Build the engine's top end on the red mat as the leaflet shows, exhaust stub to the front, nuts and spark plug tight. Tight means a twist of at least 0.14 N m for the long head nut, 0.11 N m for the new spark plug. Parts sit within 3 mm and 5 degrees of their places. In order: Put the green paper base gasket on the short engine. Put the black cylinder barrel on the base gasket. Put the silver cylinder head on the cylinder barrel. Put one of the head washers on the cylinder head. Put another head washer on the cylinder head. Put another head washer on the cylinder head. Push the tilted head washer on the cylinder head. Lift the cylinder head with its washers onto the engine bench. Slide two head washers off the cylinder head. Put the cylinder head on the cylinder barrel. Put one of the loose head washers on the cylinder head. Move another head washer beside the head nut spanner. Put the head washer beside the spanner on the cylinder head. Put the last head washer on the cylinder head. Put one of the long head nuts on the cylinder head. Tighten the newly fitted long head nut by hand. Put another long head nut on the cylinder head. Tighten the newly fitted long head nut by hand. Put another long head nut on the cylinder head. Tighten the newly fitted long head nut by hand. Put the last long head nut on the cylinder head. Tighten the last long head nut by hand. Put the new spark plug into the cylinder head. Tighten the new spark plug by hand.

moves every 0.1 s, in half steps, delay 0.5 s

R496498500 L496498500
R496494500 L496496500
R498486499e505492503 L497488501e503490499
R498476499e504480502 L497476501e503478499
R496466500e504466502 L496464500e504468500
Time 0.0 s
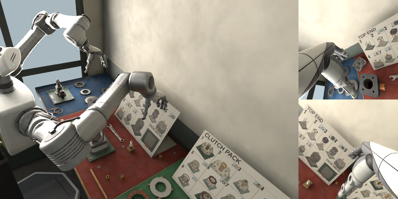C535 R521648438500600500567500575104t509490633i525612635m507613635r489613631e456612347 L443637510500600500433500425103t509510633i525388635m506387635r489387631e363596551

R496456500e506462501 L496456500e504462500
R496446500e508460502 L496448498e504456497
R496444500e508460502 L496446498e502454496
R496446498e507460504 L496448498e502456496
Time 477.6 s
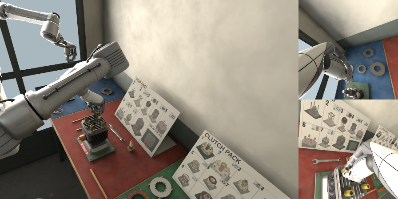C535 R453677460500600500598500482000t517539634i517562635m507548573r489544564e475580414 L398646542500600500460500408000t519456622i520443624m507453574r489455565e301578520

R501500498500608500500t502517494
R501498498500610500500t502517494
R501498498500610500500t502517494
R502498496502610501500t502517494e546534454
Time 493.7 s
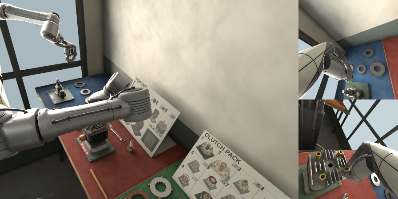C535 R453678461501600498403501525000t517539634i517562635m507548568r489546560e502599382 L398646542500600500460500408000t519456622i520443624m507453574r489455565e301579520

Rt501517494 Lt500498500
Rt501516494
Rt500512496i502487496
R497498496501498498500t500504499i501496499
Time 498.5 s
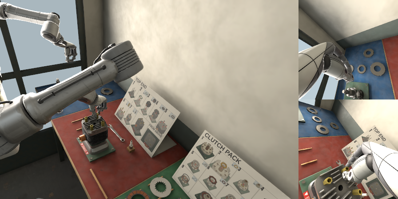C535 R453678460500600500536500593004t516536634i517565635m507547581r489543571e488567392 L398646542500600500460500408000t519455622i520442624m507453574r489455565e301578520

R497498496499612497500t501516495m500500497r500500497
R497498496499612497500t501517494i502485494m500500497r500500497e457538565 Lt500498500
R499498497501612498500t501516495m500500497r500500497
R499498497500612500500t501516495m500500497r500500497
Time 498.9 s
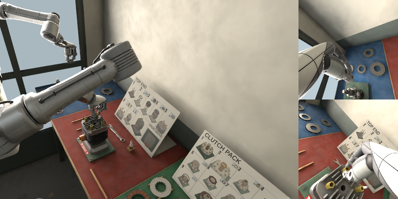C535 R453678460499600500564500577002t516537634i517564635m507547580r489544571e485570400 L398646542500600500460500408000t519456622i520443624m507453574r489455565e301578520

R499498497498612499500t502516494m500500497r500501497
R498500499498612499500t502516494m500500497r500501497
R498500499500610500500t502516494m500500497r500501497
R499498497500610500500t502515495m500500497r500501498
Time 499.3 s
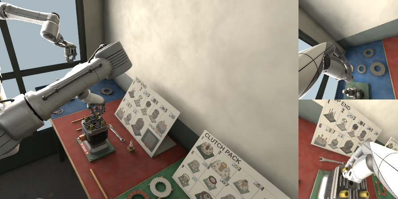C535 R453678460500600500598500518000t517538634i518562635m507547576r489544567e479576410 L398646542500600500460500408000t519456622i520443624m507453574r489455565e301578520

R501498498500612500500t501515495i503484494m500500497
R501500498500612500500t501515495m500501498r500502499
R501498498500612500500t501515495m500501498e525540482
R501498498500612500500t501515495
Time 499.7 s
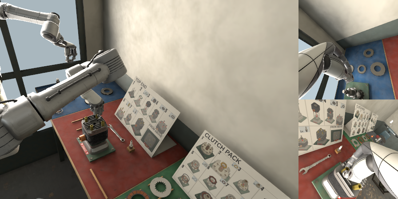C535 R452678460500600500582500442000t517539634i517562635m507548572r489544563e475586417 L398646542500600500460500408000t519456622i520443624m507453574r489455565e301578520

R501498498502612501500t501515495
R502498496502612501500t501515495 Lt500498499
R502500496502612501500t501515495
R502500496502612501500t501515495
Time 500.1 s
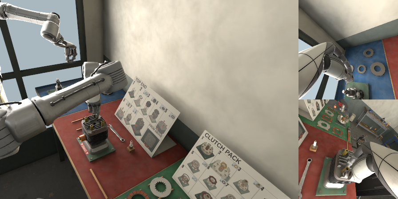C535 R452678460501600500506500400001t517539634i518563635m507548568r489546561e479598415 L398646542500600500460500408000t519456622i520443624m507453574r489455565e301578520

R502498496502612501500t501515495
R502498496502612501500t501515495
R502500496504612502500t501515495
R500498496504588502500t502515495
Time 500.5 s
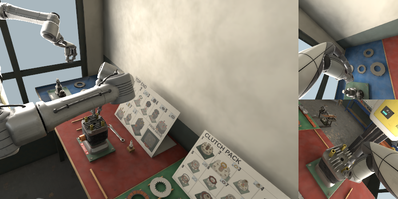C535 R452678461501600499433500426001t517539634i518563635m507549567r489547560e490604404 L398646542500600500460500408000t519456622i520443624m507453574r489455565e301578520

R500498496503546504500t502515495
Rt502516495
Rt502516495 Lt500498499
hold
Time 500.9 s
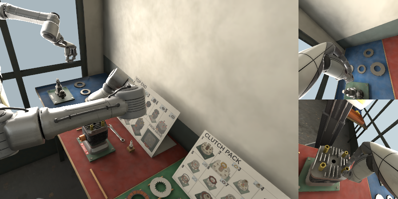C535 R453678461501600498400501496001t517539634i518563635m507549567r489547560e501604385 L398646542500600500460500408000t519456622i520443624m507453574r489455565e301578520

Rt501508498i501492498
R500498496501498498500t500500499i499500500
R500498496501486498500t500499500i500501500
R499500497500464500500
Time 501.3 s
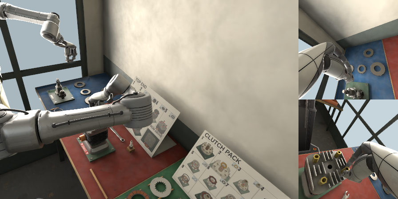C535 R453678461499600499404500526001t517538634i518562635m507549567r489547560e503603380 L398646542500600500460500408000t519456622i520443624m507453574r489455565e301578520

R499500497500438500500t500499500i501500499
R499498497500412500500t500499500i500501500
R498498499500396500500t500497500i500503500
R496498498498390499500
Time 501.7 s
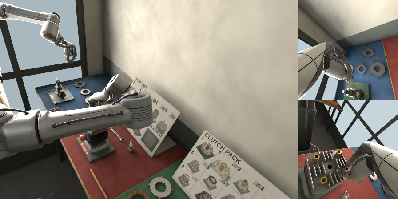C535 R453678461500600500403500526002t516538634i518563636m507549567r489547560e503603380 L398646542500600500460500408000t519456622i520443624m507453574r489455565e301578520

R496498498499388497500
R497496496499388497500e436478584
R498496495499388497500t500499500i499500500m500499505r500498504
R498498495499388497500i499501500m500498508r500499505
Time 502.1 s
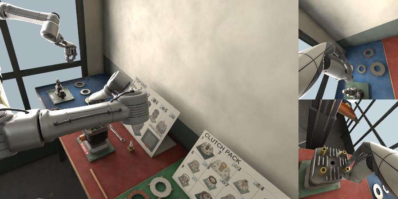C535 R453678460499600500403499476005t516536634i518566635m507549567r489547560e496606394 L398646542500600500460500408000t519456622i520443624m507453574r489455565e301578520

R499498497499390497500m500499506r500499506
R499498497499390497500r500499506
R499498497499412497500m500500502
R500496496499454497500r500498504
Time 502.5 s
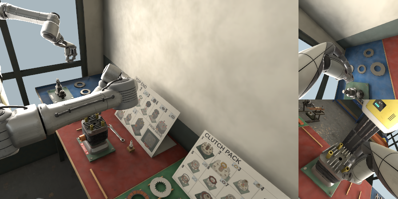C535 R453678461499600500449500414008t516534634i518568635m507549567r489547560e485602409 L398646542500600500460500408000t519456622i520443624m507453574r489455565e301577520

Rm499500502r500499502
Rm499500502
Rm500500502
Rt501503500i500497500m500500504
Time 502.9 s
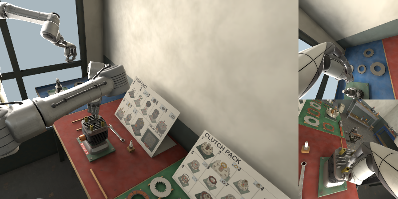C535 R452678460499600500516500401008t516533634i517569635m507547574r489545567e479597416 L398646542500600500460500408000t519456622i520443624m507453574r489455565e301577520

R497496496t501504500i500495500
R497494496i500495500
Rt500503500i500495500
Rt501503500i501495500
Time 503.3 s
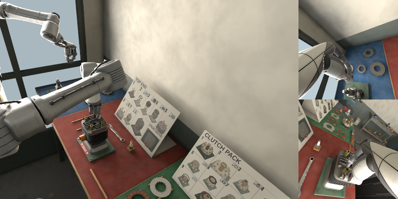C535 R453678460500600499535499406008t516533634i517569635m507547577r489543571e477594417 L398646542500600500460500408000t519456622i520443624m507453574r489455565e301577520

Rt499500500i500498499
Rt501515495i503484494m500500498r500500499
Rt504531486i506470484m500500496r500500497
Rt505540479i508461477
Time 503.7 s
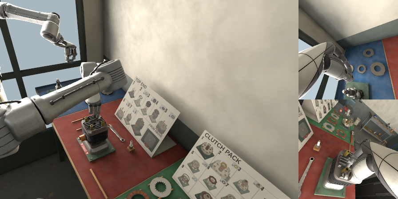C535 R452678460500600499535499406003t516536634i517564636m507547580r489543571e477594417 L397646542500600500460500408000t519456622i520443624m507453574r489455565e301577520

Rt505539479m500500497r500500497
R499498497500510500500t505539479m500500497r500500497 Lt500497500
R501498498501526498500t505539479m500500497r500500497
R501498498503540499500t505538479m500500497r500500497
R500498496502546501500t505538480m500500497r500501497
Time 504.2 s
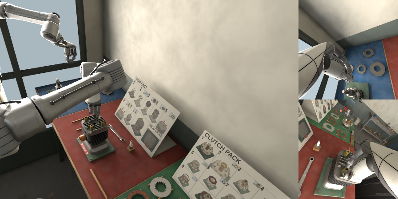C535 R452678460500600499535499406000t517539634i517561635m507547578r489543569e477594417 L398646542500600500460500408000t519456622i520443624m507453574r489455565e301577520

R502498496502548501500t505538480m500500497r500501497 Lt500498499
R502498496500546500500t505538479m500500497r500501497e508512493
R500498496500546500500t505538479m500500497r500501498
R500498496500546500500t505538479m500501497
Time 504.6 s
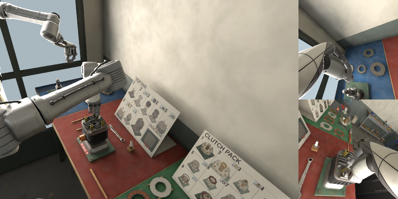C535 R452678460501600499524499403000t517539633i518562635m507547574r489543565e478596416 L397646542500600500460500408000t519455622i520442624m507453574r489455565e301577520

R502498496502538501500t505538479r500502499
R502498496502520501500t505538479
Rt505538479
Rt505538479
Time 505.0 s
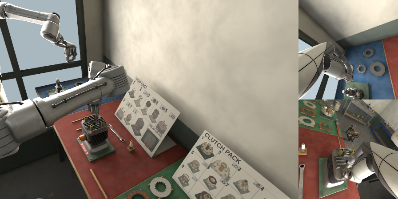C535 R452678460501600500495500400000t517539633i518561635m507547571r489545562e480598415 L398646542500600500460500408000t519455622i520442624m507453574r489455565e301577520

Rt505539479
R500498496500516500500t505538479
R500498496500546500500t505538479
R500498496500552500500t505539479
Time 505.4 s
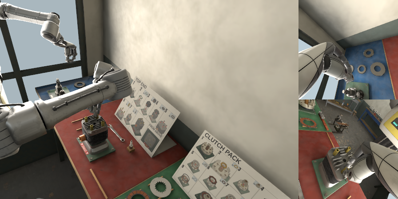C535 R452678460500600500471500404000t517539633i518561635m507548568r489547560e482600412 L398646542500600500460500408000t519455622i520442624m507453574r489455565e301578520

R500496496502532501500t505539479
Rt505539479
R500498496t505539479
Rt505539479
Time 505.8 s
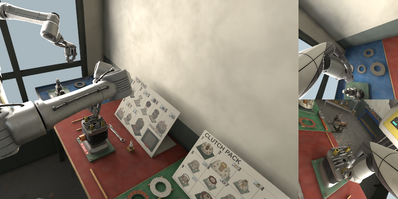C535 R452678460501600499463500407000t517539633i518561635m507548568r489547560e484602410 L397646542500600500460500408000t519455622i520442624m507453574r489455565e301578520

R500498496500516500500t505539479
R500498496500546500500t505539479
R500498496500552500500t506539479 Lt500499499
R501496494500532500500t506539479
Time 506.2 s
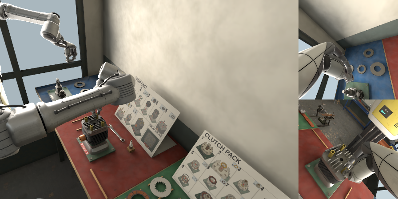C535 R452678460500600500446500416000t517539633i518561635m507548568r489547560e486602408 L398646542500600500460500408000t519455622i520442624m507453574r489455565e301578520

Rt506539479
R500498496t506539479
Rt506539479
R501498494502508501500t506539479
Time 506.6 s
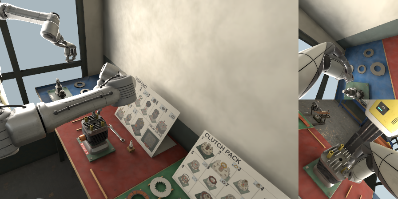C535 R452678461500600499431500428000t517539633i518561635m507548568r489547560e489604404 L398646542500600500460500408000t519455622i520442624m507453574r489455565e301578520

R501498494502518501500t506539479 Lt500498499
R500498496500520500500t506539479
Rt506539479
R500498496501506498500t506539479
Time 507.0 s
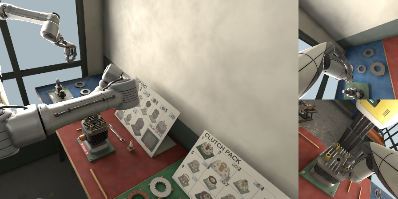C535 R452678461500600499426499433000t517539633i519561635m507548568r489547560e490604403 L397646542500600500460500408000t519456622i520443624m507453574r489455565e301578520

Rt507540479
Rt507540479
Rt503521492i502479491
Rt500500499i500499500
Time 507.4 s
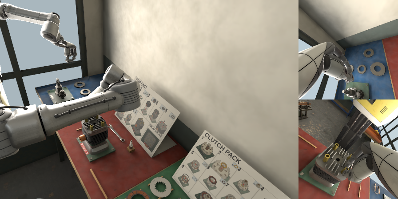C535 R452678461500600499420499440000t517538634i519561635m507548568r489547560e492605401 L398646542500600500460500408000t519456622i520443624m507453574r489455565e301578520

Rt500500499i501500500
Ri501501500
Rt500501500
Rt500499500i500501499
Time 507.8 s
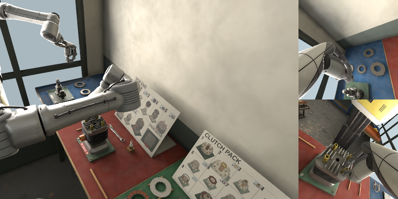C535 R452678461501600499419500441000t517538634i518561635m507548568r489547560e492604401 L397646542500600500460500408000t519456622i520443624m507453574r489455565e301578520

Rt499496500i500504499m500500501
Rt499492500i499510500m500500502r500498505
Rt499491500i499512500m500499508r500497507
R500498496t499494501i499507501m500500506r500497507
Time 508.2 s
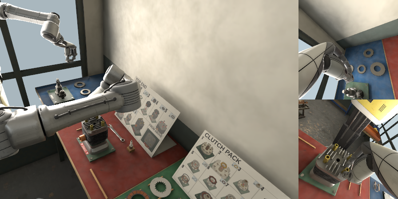C535 R453678460501600500419500441004t516536633i518563636m507548568r489547560e492604401 L398646542500600500460500409000t519456622i520443624m507453574r489455565e301578520

Ri499502500m500500507r500499506
Rm500500505
Rm500500502r500500503 Lt500498500
Rm500500502
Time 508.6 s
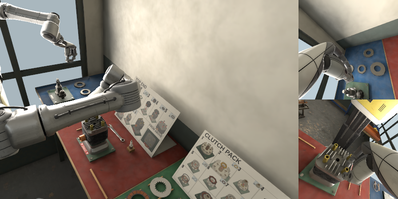C535 R452678460501600500419500441010t516532633i518568635m507548569r489546561e492604401 L398646542500600500460500408000t519456622i520443624m507453574r489455565e301578520

R499490497500498500500m500500502
R502476496500496500500
R510466494500480500500
R522462489500456500500
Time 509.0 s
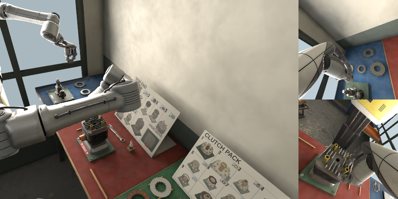C535 R453678460501600500419500441019t514526634i517575635m507547577r489543570e492604401 L398646542500600500460500408000t519456622i520443624m507453574r489455565e301578520

R530466486500436500500
R534474486500428500500
R536482487500426500500
R537488485498426499500e474458525
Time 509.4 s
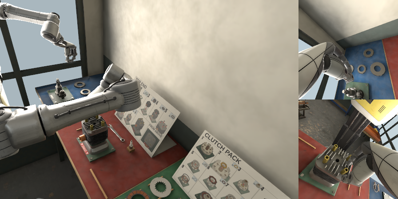C535 R453675460501600500420500439019t514526634i517575635m507547580r489543571e492602401 L398646542500600500460500408000t519456622i520442624m507453574r489455565e301578520

R540498485499426497500e475454521
R543510482499428497500e482462513
R547524479498426499500e494484503
R551534479500426500500e501494498 Lt500497499
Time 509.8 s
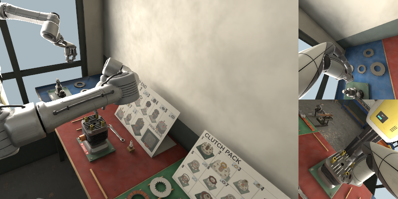C535 R458669458500600500449500414019t514526634i517575635m507547580r489543571e489597404 L398646542500600500460500408000t519456622i520442624m507453574r489455565e301578520

R553540480501426498500e507496490
R553542480501426498500e508494489
R551544479501426498500e510492485
R551542479501428498500e516494477
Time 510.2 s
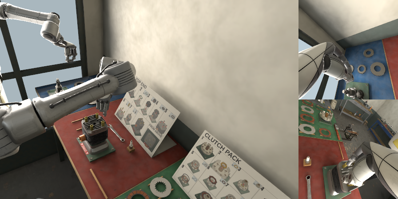C535 R467669456500600500498500400019t514526634i517575635m507547580r489543571e485589407 L398646542500600500460500408000t519456622i520442624m507453574r489455565e301578520

R551542479501426498500e522500471
R553542480501426498500e529508461
R553544480500426500500 Lt500498499
R553544480500426500500
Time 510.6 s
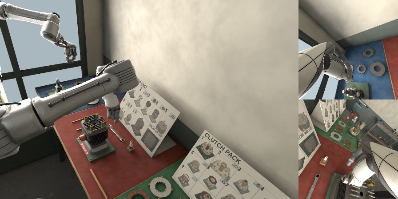C535 R479679452500600500555500416019t514526634i517575635m507547580r489543571e488587403 L398646542500600500460500408000t519455622i520442624m507453574r489455565e301578520

R549544480501430498500
R543544482503438499500
R532542485503452499500
R522536489502468501500
